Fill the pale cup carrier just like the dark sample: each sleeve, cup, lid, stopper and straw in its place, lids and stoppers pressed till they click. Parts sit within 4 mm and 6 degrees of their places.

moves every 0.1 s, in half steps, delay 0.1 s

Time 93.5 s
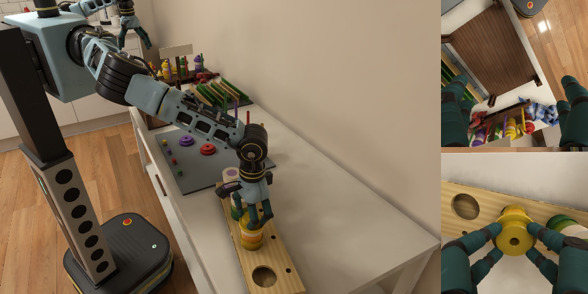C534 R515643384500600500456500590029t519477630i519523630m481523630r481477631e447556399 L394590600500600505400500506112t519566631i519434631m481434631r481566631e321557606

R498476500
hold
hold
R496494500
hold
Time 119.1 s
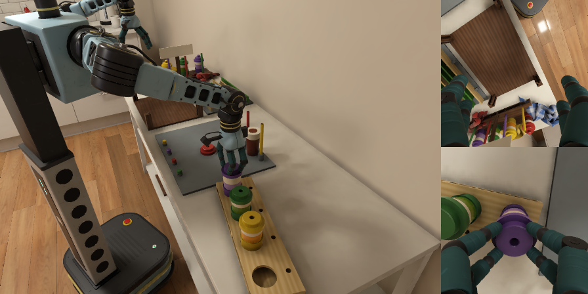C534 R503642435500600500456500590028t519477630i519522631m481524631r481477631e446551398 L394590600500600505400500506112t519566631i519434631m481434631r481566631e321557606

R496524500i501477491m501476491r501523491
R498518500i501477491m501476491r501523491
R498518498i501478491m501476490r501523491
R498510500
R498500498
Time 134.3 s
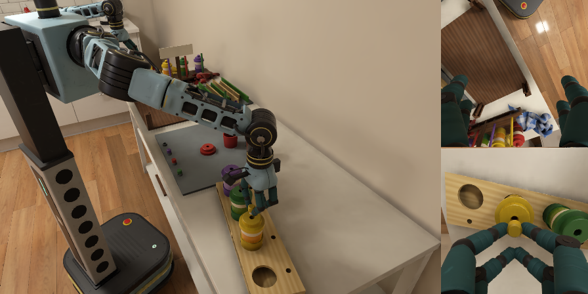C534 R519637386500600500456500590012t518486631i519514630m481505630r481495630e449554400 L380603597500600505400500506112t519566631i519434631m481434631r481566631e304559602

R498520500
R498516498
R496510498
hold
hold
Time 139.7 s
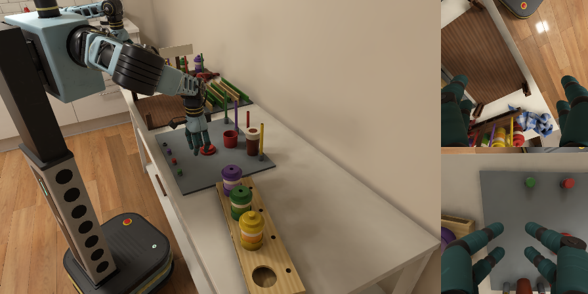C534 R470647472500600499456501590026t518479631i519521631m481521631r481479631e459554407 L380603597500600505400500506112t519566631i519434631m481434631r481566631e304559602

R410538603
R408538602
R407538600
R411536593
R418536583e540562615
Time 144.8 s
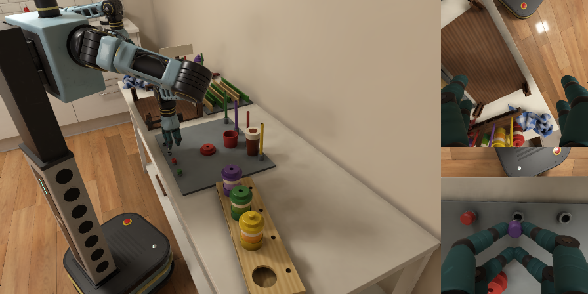C534 R446661500500600500456500590012t518487630i519515631m481505630r481494630e476572436 L380603598500600505400500506112t519566631i519434631m481434631r481566631e304559602

R580460416
R584460411
R585458409
R587458409
R587456409e429452417
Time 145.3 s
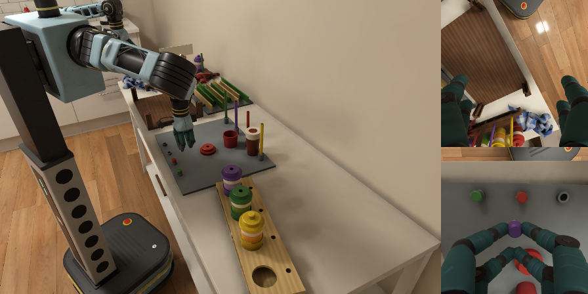C534 R461654484500600500456500590012t518487630i519515631m481505630r481494630e468561417 L380603597500600505400500506112t519566631i519434631m481434631r481566631e304559602

R587456407
R585458409
R585458407
R587458409
R587456409e457486474
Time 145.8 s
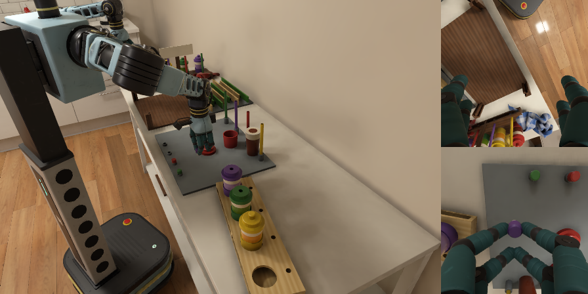C534 R481644463500600500456500590012t518487630i519515631m481505630r481494630e451551402 L380603597500600505400500506112t519566631i519434631m481434631r481566631e304559602

R587456409e461494476
R585458409
R578462414
R571468423
R556482440
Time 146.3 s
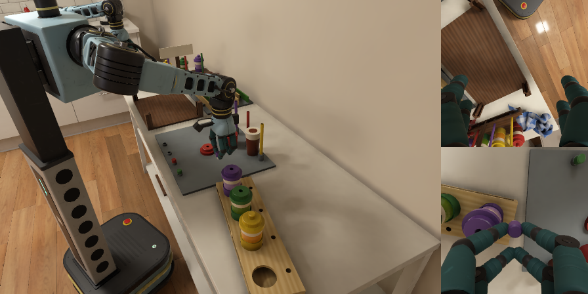C534 R499635444499600500456499590012t518487630i519515631m481505630r481494630e446550398 L380603597500600505400500506112t519566631i519434631m481434631r481566631e304559602

R540494458
R522502476
Rt500513495i500476488
hold
R498498498
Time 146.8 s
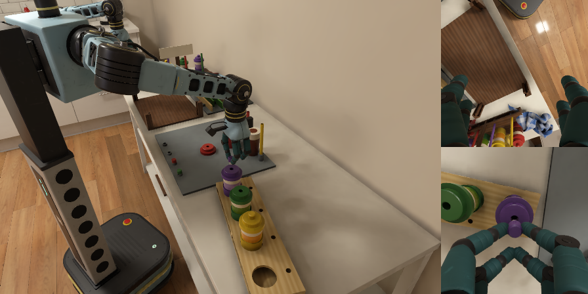C534 R507634437500600500456500590012t518487630i519514631m481505630r481494630e447550399 L380603597500600505400500506112t519566631i519434631m481434631r481566631e304559602

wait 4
R496498500
hold
hold
hold
R498510502
R498520502
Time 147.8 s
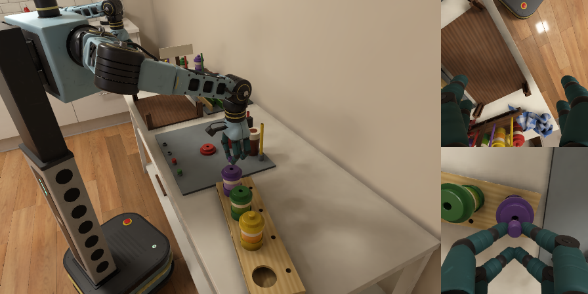C534 R506634437500600500456500590012t518486630i519514631m481505630r481494630e447550399 L380603597500600505400500506112t519566631i519434631m481434631r481566631e304559602

R498526502
R498524500
R498520500
R498516500
R498510500
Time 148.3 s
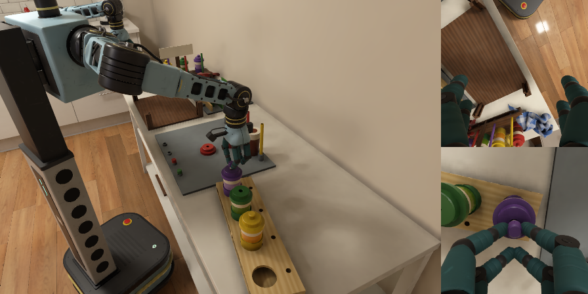C534 R506640437500600500456500590012t518486630i519514631m481505630r481494630e449551400 L380603597500600505400500506112t519566631i519434631m481434631r481566631e304559602

R498504500
hold
hold
Rt500510497i500482492m500485492r500515492
Rt500503499i500494498m500495498r500505498
Rt500499500i500501500m500501500r500499500
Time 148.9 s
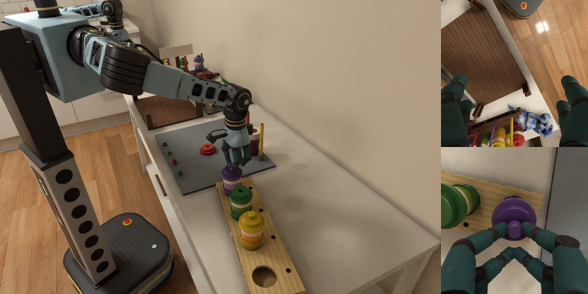C534 R506640437500600500456500590012t518486631i519514631m481505630r481494630e449551400 L380603597500600505400500506112t519566631i519434631m481434631r481566631e304559602

Rt500497500i500503500m500503500r500497500
Rt500495500i500505500m500505500r500495500
Rt500493500i500506500m500511500r500489500
Rt500496500i500504500m500511500
Rt501500500i500501500r500492500
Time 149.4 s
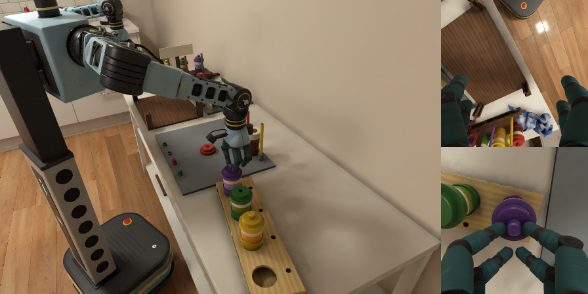C534 R506640437500600500456500590025t518479631i519520631m481513631r481487631e449551400 L380603597500600505400500506112t519566631i519434631m481434631r481566631e304559602

Rt500502500i500499500m500505500
R498488498
R498478498t500505500i500495500m500496500r500504500
R498472498t500505500i500495500m500496500
R496474498t500505500i500495500
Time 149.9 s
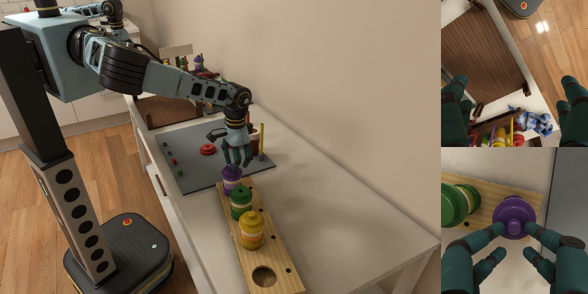C534 R507638437500600500456500590020t519483631i519518631m481518631r481483631e448550399 L380603597500600505400500506112t519566631i519434631m481434631r481566631e304559602

R498482500t500505500i500495500m500496500r500504500
Rt500505500i500495500m500496500r500504500
R498498500t500505500i500495500m500496500r500504500
R498504500t500505500i500495500m500496500r500504500
R496508498t500505500i500495500m500496500r500504500
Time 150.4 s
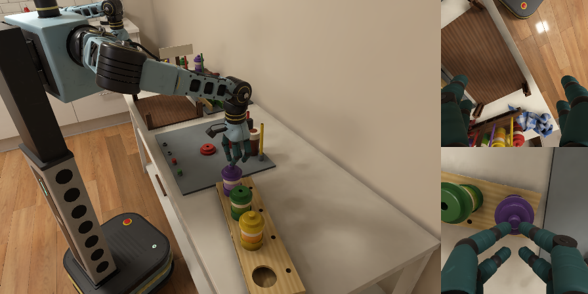C534 R507636437500600500456500590005t519490631i519511631m481512631r481488631e447550399 L380603597500600505400500506112t519566631i519434631m481434631r481566631e304559602

R496510498t500505500i500495500m500496500r500504500
R498510498i500495500m500496500r500504500
R498510500t500501500m500496501r500504501
R498510500i500498499m500498500r500502500
Rt500507496i500490495m500493496r500507496
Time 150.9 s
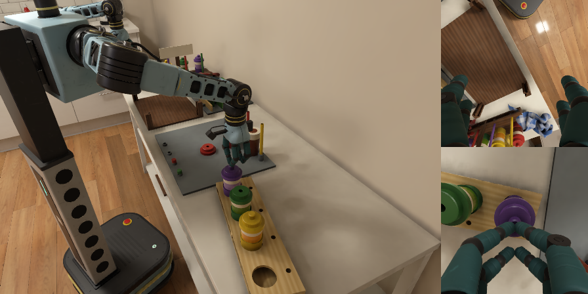C534 R506637437500600500456500590000t519493632i519507632m481507631r481493631e448550400 L380603597500600505400500506112t519566631i519434631m481434631r481566631e304559602

Rt500508497m500493496
hold
Rr500506497
hold
R496500502
R490484505e485504491
R477476514t500505498i500492497m500496498r500504498
